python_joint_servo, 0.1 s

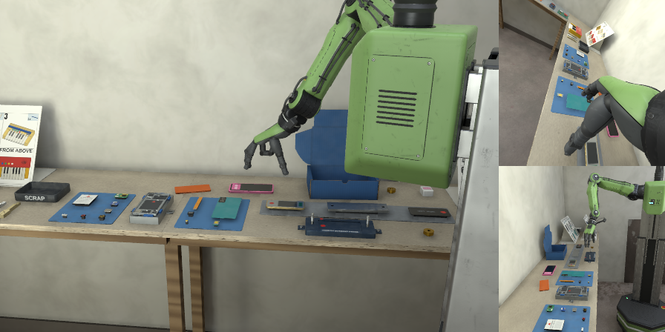R joints -53 125 111 -21 125, 478 -373 193, 0 0 -100, 100 0 0, 96, tips 15 -12 123, 24 105 124, 6 106 125, -10 40 66. Torso joints 817. Base. Camera -100 837 675, 44 -84 -34, -89 -46 0
arm.servo_j([-0.925, 2.176, 1.937, -0.366, 2.176])
arm.gripper.move(0.096)
arm.move_thumb(0.015, -0.012, 0.123)
arm.move_index(0.024, 0.105, 0.124)
arm.move_middle(0.006, 0.106, 0.125)
arm.move_ring(-0.010, 0.040, 0.066)
torso.move(0.817)
base.move(0.000, 0.000, 0.000)

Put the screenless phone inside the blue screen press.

arm.servo_j([-0.903, 2.137, 1.915, -0.387, 2.131])
arm.gripper.move(0.089)
arm.move_thumb(0.015, -0.003, 0.124)
arm.move_index(0.024, 0.093, 0.125)
arm.move_middle(0.006, 0.097, 0.125)
